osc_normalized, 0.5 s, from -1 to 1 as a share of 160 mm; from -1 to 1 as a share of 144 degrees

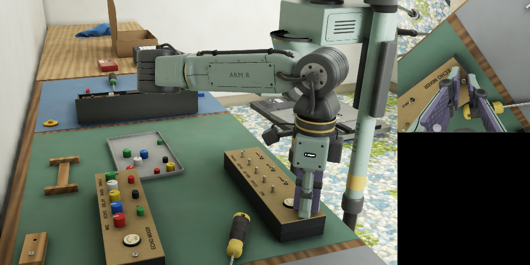R 386 350 70, 0 0 -100, 61 79 0, 12. Base. Camera 754 891 487, -27 -88 -40, -95 30 -1

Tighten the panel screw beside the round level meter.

[-0.006, -0.038, -0.016, 0.000, 0.000, 0.392, 0.79, 0.000, 0.000, 0.000]
